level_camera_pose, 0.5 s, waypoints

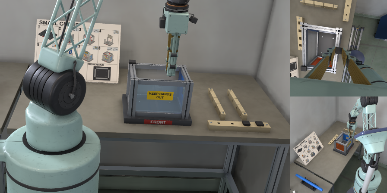R 163 633 1578, 3 100 0, 9 0 -100, 29. Base. Camera 888, 4 44 90, 100 -9 0
R541658644503600500509500400029 B500500500

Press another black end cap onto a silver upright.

R515658645500600500509500400000
